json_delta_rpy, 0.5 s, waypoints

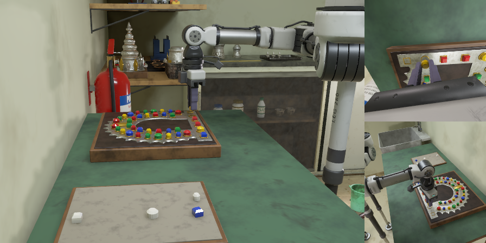R 496 -399 78, 0 0 -100, -10 99 0, 19. Base. Camera 743 753 364, -17 -94 -28, -98 18 1

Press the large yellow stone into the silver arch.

{"arm": {"position": {"x": 0.2, "y": -0.7, "z": -12.3}, "rotation": {"roll": -0.1, "pitch": 0.0, "yaw": 0.0}, "grip": 0.00}, "base": {"forward": -0.1, "left": 0.1, "turn_left": 0.0}}
